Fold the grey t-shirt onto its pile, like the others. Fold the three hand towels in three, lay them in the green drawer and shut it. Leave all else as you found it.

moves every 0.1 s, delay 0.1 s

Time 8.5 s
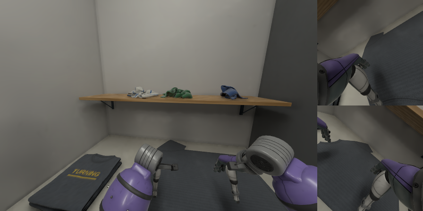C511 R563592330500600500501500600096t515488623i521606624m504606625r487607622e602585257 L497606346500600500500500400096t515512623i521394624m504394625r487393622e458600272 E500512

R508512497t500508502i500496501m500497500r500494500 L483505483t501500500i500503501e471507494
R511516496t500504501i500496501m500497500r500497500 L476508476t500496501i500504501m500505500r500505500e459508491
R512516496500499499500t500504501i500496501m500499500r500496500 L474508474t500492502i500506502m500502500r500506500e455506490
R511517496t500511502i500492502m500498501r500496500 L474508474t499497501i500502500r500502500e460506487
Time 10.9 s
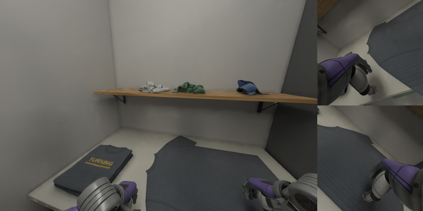C515 R591612313500600500514500599045t515518624i521576624m504579625r488583622e611587221 L479615318501600501485501401043t515480624i521423625m504420625r488417622e423608257 E508515

E645563
E658568
E660569
E653566
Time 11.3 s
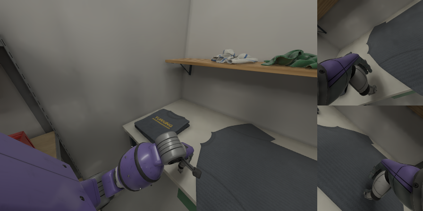C530 R626605248500600500567500574039t516524623i521575625m504579625r488583622e590580160 L535608314501600500433501426043t515480624i521423625m504420625r488417622e455601295 E542530

E635558
E609547
E575532
hold
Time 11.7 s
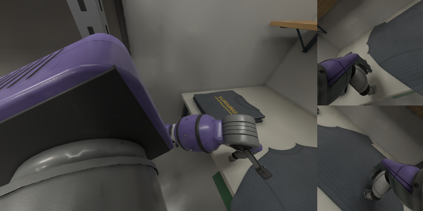C543 R619599180500600500596500528039t516524623i521575625m504579625r488583622e544574124 L577602284501600500404501473043t515480624i521423625m504420625r488417622e499596310 E574543

hold
hold
hold
hold
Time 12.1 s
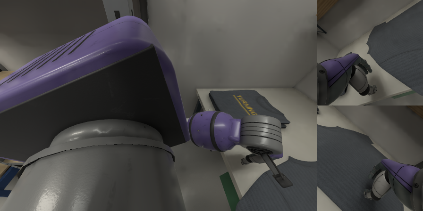C546 R614598169500600500598500518039t516524623i521575625m504579625r488583622e533573121 L583601277501600499402501482043t515480624i521423625m504420625r488417622e507595310 E580546

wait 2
Rt499492501i500503500m500499500r500496500 Lt500506501i500497500r500503500
Rt499488501i500507500m500503500r499500500 Lt500509501i500495500m500498500r499500500
Rm500503501r500501500 Lr500499500
R499499501r500502500e499510507 Lr500499500
Re499521517
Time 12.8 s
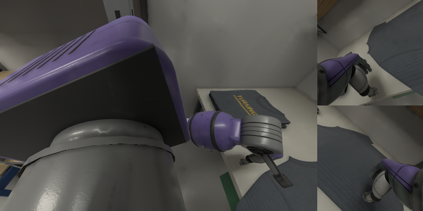C546 R614598169500600500598500518052t515514624i521581625m504581625r487582622e533573121 L583601277501600499402501482053t515487624i521419625m504419625r487418622e507595310 E580546

Re498528524
Re499527527
Re500526529
Re501523528
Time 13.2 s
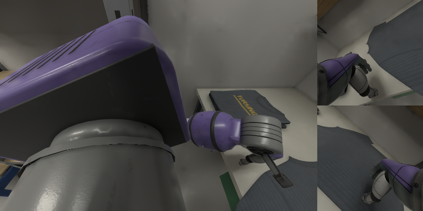C546 R614598169500600500598500519055t514512624i521582625m504582626r488583622e533583130 L583601277501600499402501482055t515488625i521418625m504418625r488417622e507595310 E580546

hold
hold
hold
B500498498
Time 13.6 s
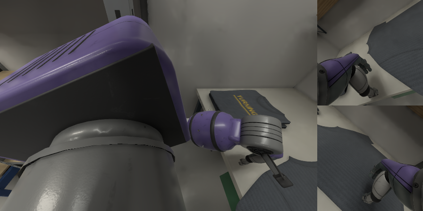C546 R614598169500600500598500519055t514512624i521582625m504582626r488583622e533588137 L583601277501600500402501482055t515488625i521418625m504418625r488417622e507595310 E580546

B500492493
B501485487
B502477481
B502471477
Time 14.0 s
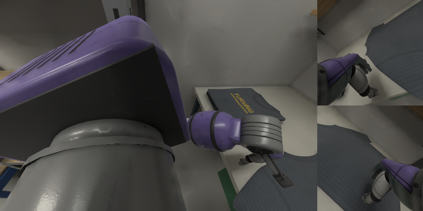C546 R614597169500600499598500518055t514512624i521582625m504582626r488583622e534588137 L583601277501600499402501482055t515489625i521418625m504418625r488417622e507595311 E580546

B501468474
B501466472
B501466473
B502467474
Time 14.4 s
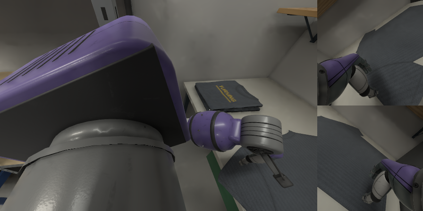C546 R614597169500600500598500518055t514512624i521582625m504582626r488583622e534588139 L583601277501600499402501482055t515489625i521418625m504418625r488417622e507595312 E580546

B502471477
B501477481
B500485487
B500493494
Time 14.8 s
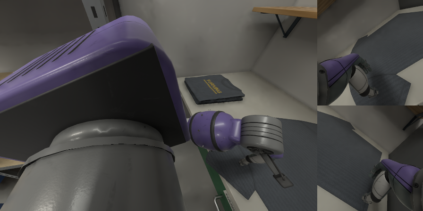C546 R614598170500600500598500519055t514512624i521582625m504582626r488583622e534588138 L583601277501600500402501482055t515489625i521418625m504418625r488417622e507595311 E579546

hold
hold
hold
hold
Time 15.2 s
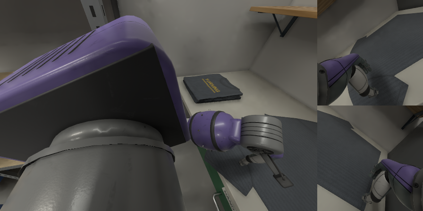C546 R614597169500600500598500518055t514512624i521582625m504582626r488583622e534588136 L583601277501600499402501482055t515489625i521418625m504418625r488417622e508595310 E580546

hold
E491501
E471501
E440502
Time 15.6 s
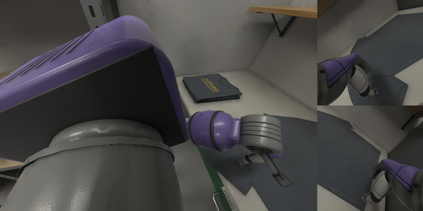C546 R615597171500600500598500520055t514512624i521582625m504582626r488583622e535588137 L582601278501600499402501481055t515489625i521418625m504418625r488417622e507594310 E579546

E407503
E377504
E354505
E338506
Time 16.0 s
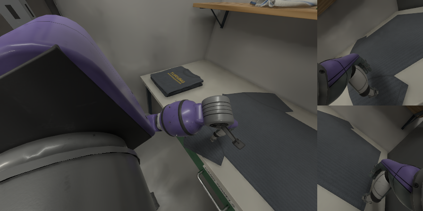C546 R628597217500600500584500554055t514512624i521582625m504582626r488583622e565588156 L558600305501600500416501446055t515489625i521418625m504418625r488417622e476594307 E557547

E333506
E337506
E352505
E376504
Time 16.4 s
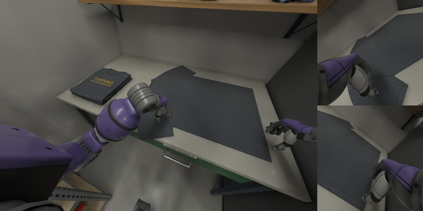C548 R605597300501600500531500595055t514512624i521582625m504582626r488583622e595587214 L495600324501600501469501405055t515489625i521418625m504418625r488417622e430594273 E518548

E407503
E442502
hold
hold
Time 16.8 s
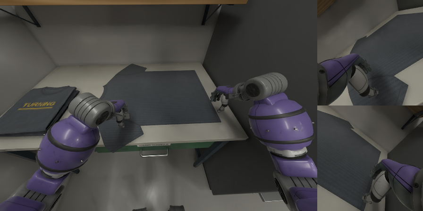C549 R569596335500600500492500600055t514512624i521582625m504582626r488583622e593587251 L459600315501600501507501400055t515489625i521418625m504418625r488417622e418593244 E496549

hold
hold
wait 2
R503512502 L490509491
R505524503 L481517482
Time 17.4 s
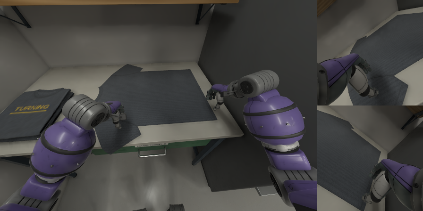C549 R567596336500600500490500599055t514512624i521582625m504582626r488583622e593587253 L457600314501600501510501400055t515489625i521418625m504418625r488417622e418593242 E494549

R505529503 L477522477
R505525503 L480519481
R504522503 L485518486499500501500
R503519502 L490516491
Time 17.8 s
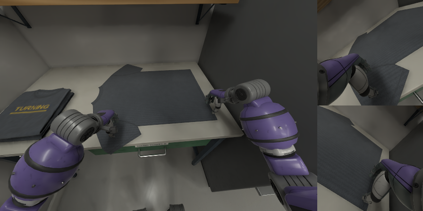C549 R569606338500600500490500599055t514512624i521582625m504582626r488583622e592589249 L449607307501600501509501400055t515489625i521418625m504418625r488417622e411593228 E494549

R501515501 L496513496
R500514500 L498512498
R500511500 L500511499
R500510500 L500510500
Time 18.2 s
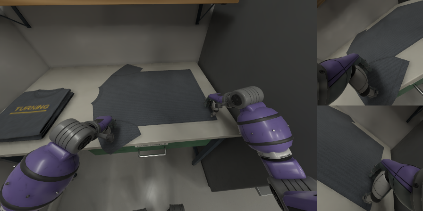C549 R570613338500600500490500599055t514512624i521582625m504582626r488583622e591590247 L446613304500600500509500400055t515489625i521418625m504418625r488417622e409593222 E494549

R500508500 L500508500
R500506500 L500506500
L500504500
hold
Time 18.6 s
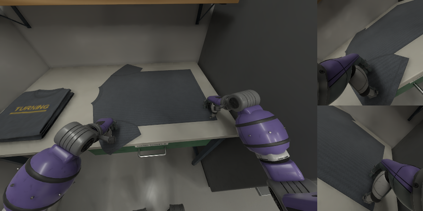C549 R570616338500600500490500599055t514512624i521582625m504582625r488583622e591591246 L446616304500600500509500400055t515489625i521418625m504418625r488417622e409593220 E494549

Rm500501500
Lm500499500
Li500499500
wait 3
R500501500 L500501500
R500502500 L500502500m499499501
R500503500m499501500 L500503500
R500504500 L500504500
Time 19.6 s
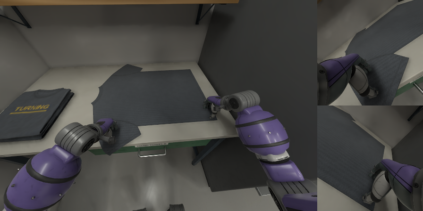C549 R570617338500600501490499599056t514512624i521582625m504582625r488583622e591591246 L446616304500600500509500400055t515489624i521418625m504418625r488417622e409593220 E494549

hold
Rt501499500m500501500 Li501499501
hold
Rt501499501 Lm500499500
Ri501501501
Rm500501501
Li500499500
Rt501499500 Li500499499
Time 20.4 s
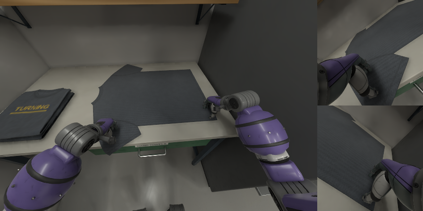C549 R570617338500600501490499599056t515512625i521582626m504582625r488583622e591591246 L446617304500600501510501400056t515489624i521418626m504418625r488417622e409593220 E494549

Rr500497500 L500504501t500498499i500502499m500502500r500502500
R500504502t501507499i500497499m500498500r500494500 L500504502t500494500r500505500
R499504504t501516498i500492499m500495499 L500503504t501486499i500507500m500504500r500505500
R499503505t502527495i499485498m500492499r500496500 L500503504t502476496i500512499m500507499r500505500
R499503504t502529493i499483497m500490498r500496500 L500503505t502471494i500516498m500509499r500504500
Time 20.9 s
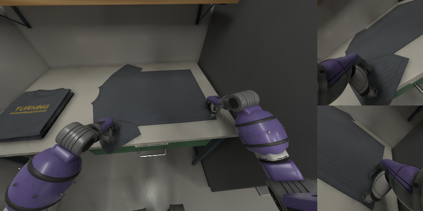C549 R570617339500600501490499599048t515517624i521579625m504580625r488578622e590591246 L446617305500600501509501400049t515484624i521420625m504420625r488421622e409593221 E494549

R500503504t501520495i500485498m500490499r500493500 L500503504i500514498m500509499r500506500
R500502503t500505499i500492499m500492500r500491500 L500503503t500491498m500507499r500508500
R500501503t499495503i500498501r500491500 L500502503t500502502i500504500m500505500r500509500
R500501503t499492503 L500502503t499506503
